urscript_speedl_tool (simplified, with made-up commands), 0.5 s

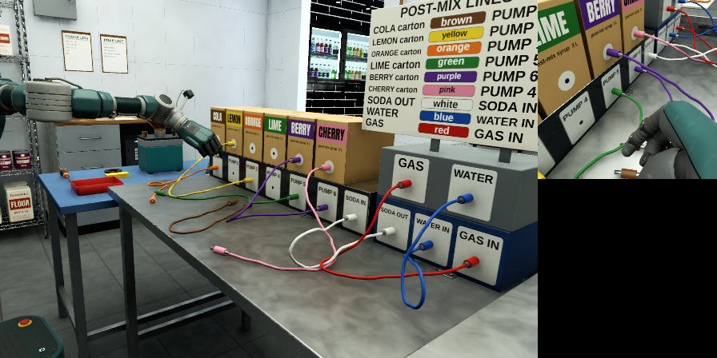R -165 210 1235, 40 78 48, 77 0 -64, 14, tips 15 26 124, 15 68 125, 6 43 74, -10 40 66, -21 39 59. Base. Camera 1195, 1 23 97, 100 -3 0

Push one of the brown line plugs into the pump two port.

speedl(in_tool([-0.135, 0.091, 0.110, 0.09, 0.02, -0.10]), a=5)
rq_move(217)
set_thumb([0.000, 0.000, 0.000])
set_index([0.000, 0.000, 0.000])
set_middle([0.000, 0.000, 0.000])
set_ring([0.000, 0.000, 0.000])
set_little([0.000, 0.000, 0.000])
set_base([0.000, 0.000, 0.000])
